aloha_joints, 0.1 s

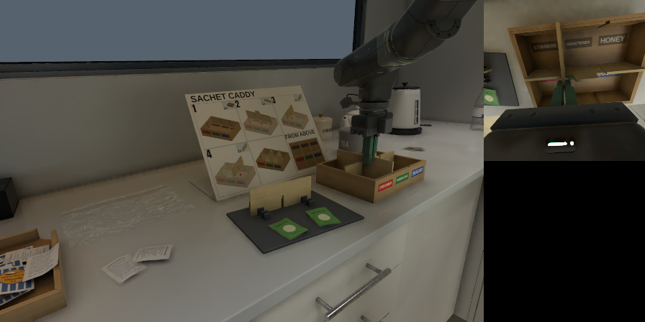R joints 57 37 67 0 76 -27, 311 -505 978, 0 0 -100, -50 -87 0, 4. Torso joints 385. Base. Camera 286 269 1203, 44 -85 -29, -89 -45 -5
[0.993, 0.651, 1.162, -0.001, 1.326, -0.469, 0.03, 0.385, 0.000, 0.000, 0.000]

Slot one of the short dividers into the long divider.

[0.993, 0.655, 1.173, -0.001, 1.311, -0.468, 0.00, 0.385, 0.000, 0.000, 0.000]
